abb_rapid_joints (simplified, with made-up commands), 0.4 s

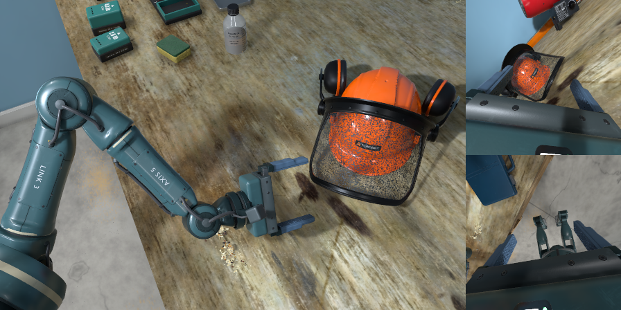R joints 150 -8 -127 47 -19 107 -135, 416 23 312, 0 0 -100, 0 -100 0, 110. L joints -5 132 -21 122 14 -59 -103, 473 557 133, 74 66 -16, 28 -51 -81, 110. Torso joints 258. Camera 555 93 827, -27 57 -78, 93 35 -8
T_ROB_R: MoveAbsJ [150.3,-8.2,-127.4,46.7,-19.5,107.4,-135.4], v10, fine, tool0;
T_ROB_R: g_MoveTo 110.0;
T_ROB_L: MoveAbsJ [-5.4,131.9,-20.6,122.1,13.8,-58.9,-103.3], v10, fine, tool0;
T_ROB_L: g_MoveTo 110.0;
Set_torso [258.2];

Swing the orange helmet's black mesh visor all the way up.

T_ROB_L: MoveAbsJ [-20.8,121.9,-13.1,110.9,0.7,-64.2,-99.2], v200, fine, tool0;
